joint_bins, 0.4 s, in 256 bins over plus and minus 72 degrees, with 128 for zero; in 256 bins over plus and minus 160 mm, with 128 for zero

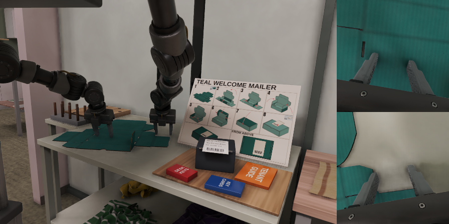R joints 41 8 -43 34 -20 -35 49, 677 -210 16, 46 4 -88, 9 -100 1, 55. L joints 32 -1 -53 52 -13 -58 63, 578 36 17, 39 0 -92, -1 -100 0, 55. Torso joints 945. Base. Camera -385 -405 350, 96 16 -22, 17 -99 3

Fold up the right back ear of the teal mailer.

126 130 129 136 126 123 130 129 128 128 128 128 128 128 128 128 128 128 128 128
